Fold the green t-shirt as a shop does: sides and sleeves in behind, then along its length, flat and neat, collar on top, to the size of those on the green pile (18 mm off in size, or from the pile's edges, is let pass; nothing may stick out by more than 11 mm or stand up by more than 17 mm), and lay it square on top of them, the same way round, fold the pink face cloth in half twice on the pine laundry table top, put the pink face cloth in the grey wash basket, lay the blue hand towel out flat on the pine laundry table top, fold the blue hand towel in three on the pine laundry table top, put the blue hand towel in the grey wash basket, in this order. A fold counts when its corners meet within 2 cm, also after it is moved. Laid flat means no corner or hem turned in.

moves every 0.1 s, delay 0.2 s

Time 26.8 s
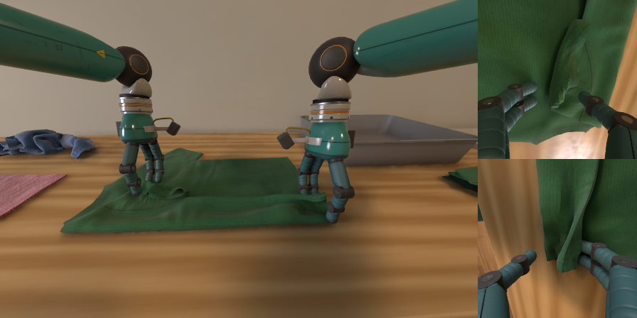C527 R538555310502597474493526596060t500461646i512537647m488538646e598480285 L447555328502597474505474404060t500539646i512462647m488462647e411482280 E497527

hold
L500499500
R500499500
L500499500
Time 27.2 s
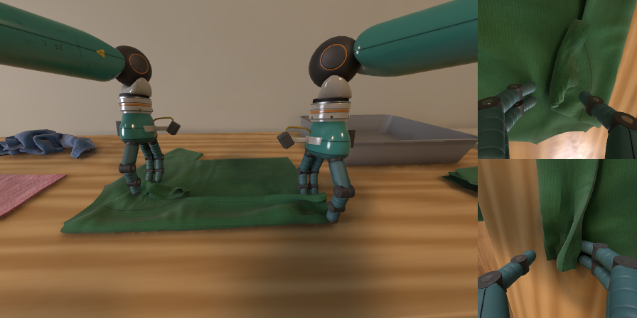C527 R538555310502597474493526596060t500461646i512538647m488538646e598480285 L447554328502597474505474404060t500540646i512462647m488462647e411481280 E497527

hold
R500499499 L500499500
hold
R500499500 L500499500
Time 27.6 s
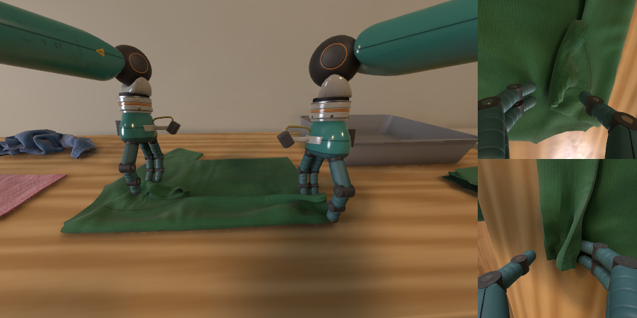C527 R538554310502597474493526596060t500461646i512538647m488538646e598480285 L447554328502597474505474404060t500540646i512462647m488462647e410481280 E497527

L500499500
R500495502502500500500 L500495501502500500500
R500490503504500500500 L500490502505499500500
R499487504505500500500 L499487503506499501500
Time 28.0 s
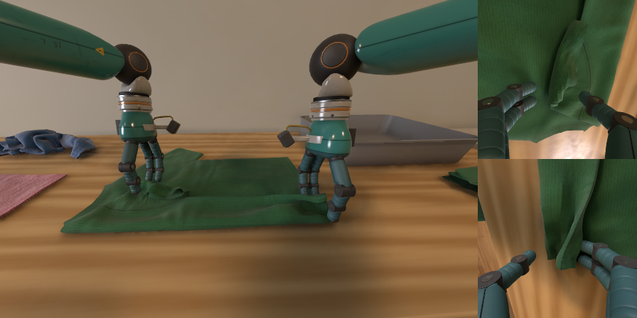C527 R538554310502597475493525597060t500461646i512538647m488538646e599479285 L448553328502597475505475403060t500540646i512462647m488462647e410481280 E497527

R499488504506500500500 L500488503505500501500
R500488504506501501500 L500488503505500500500
R500487504505501501500 L500488503506500500500
R500487504505500500500e503488499 L500488503506500500500
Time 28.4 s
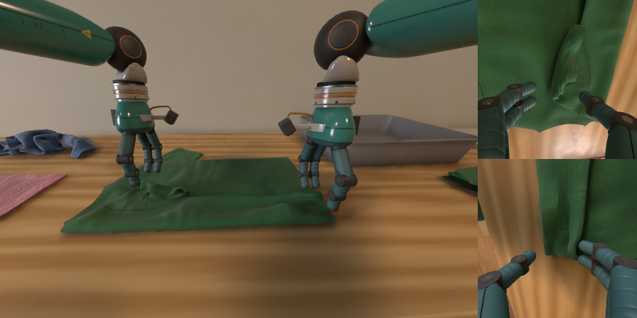C527 R538548312501599484494516599060t500461646i512538647m488538646e601476284 L447548330501599484506484402060t500540646i512462647m488462647e406477279 E497527

R500488504506500500500 L500488503505500500500
R500488503506500500500 L499487504505500500500
R499488504505500500500 L500488503506500500500
R500487504505500501500 L500488503506500501500
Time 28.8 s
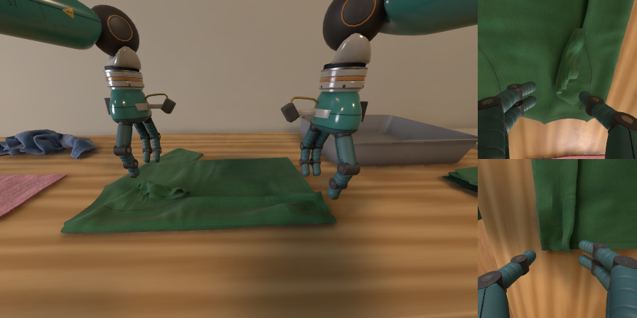C527 R538543314501600493494507600060t500461646i512538647m488538646e603471284 L447542332501600492506492400060t500540646i512462647m488462647e403474277 E497527

R500488504505500501500 L499488503505500501500
R500492503504500500500 L500492502503500500500
R500497501 L500497501
hold
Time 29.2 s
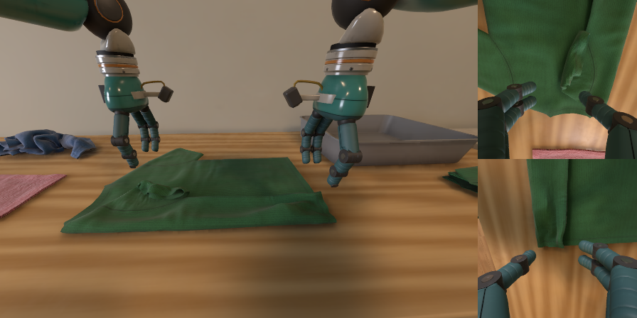C527 R537538316500600500494500600060t500461646i512538647m488538646e604469283 L447538333500600500506500400060t500540646i512462647m488462647e400471276 E497527

hold
L502500496502500500500
L503501492504500500500
L504504488506500501500
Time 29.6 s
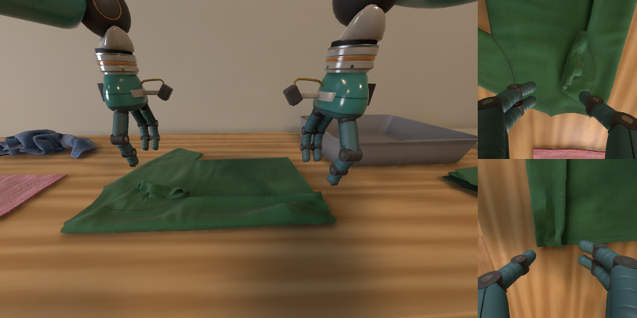C527 R537538316500600500494500600060t500461646i512538647m488538646e604469283 L447537333500600501506501400060t500540646i512462647m488462647e400471276 E497527

L506507486508500501500
L506510487509500500500e489499492
L505512488509500500500
L505513490509500500500
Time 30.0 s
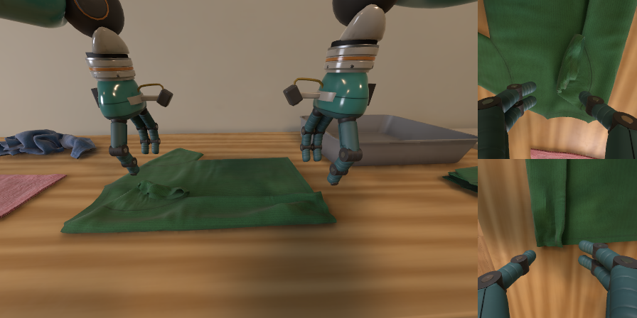C527 R537538316500600500494500600060t500461646i512538647m488538646e604469283 L450540328499599512506513401060t500540646i512462647m488462647e395470272 E497527

L504516492508500500500
L504518495506500500500
L503520496504500500500
L502520497
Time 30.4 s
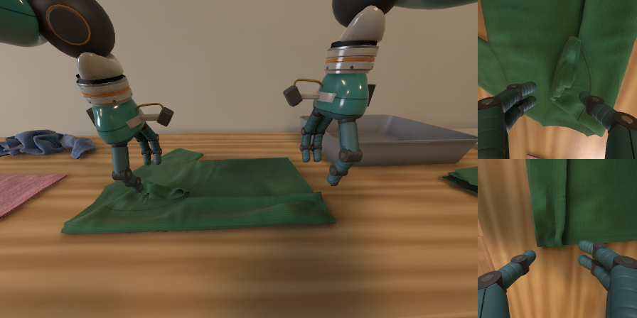C527 R537538316500600500494500600060t500461646i512538647m488538646e604469283 L452548324499597525506525403060t500540646i512462647m488462647e392473270 E497527

L501516500
L500508504
L499503508
L499500509
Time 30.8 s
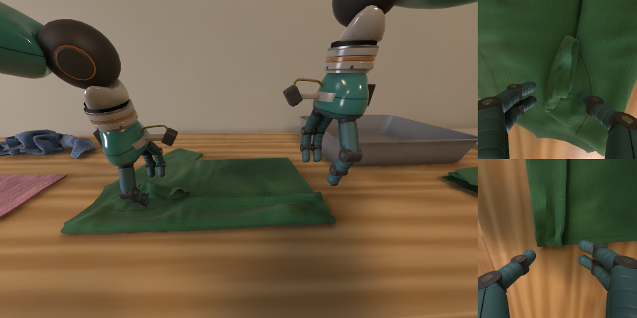C527 R537538316500600500494500600060t500461646i512538647m488538646e604469283 L452554325499597526506526404060t500540646i512462647m488462647e393477270 E497527

L499500509
L499500510
L499500510
L499499509
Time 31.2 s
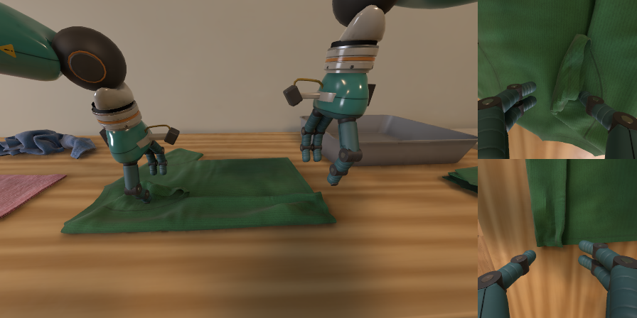C527 R537538316500600500494500600060t500461646i512538647m488538646e604469283 L451554329499597526506526404060t500540646i512462647m488462647e394478271 E497527

L500500509
L500500509
L499500509
L498500509
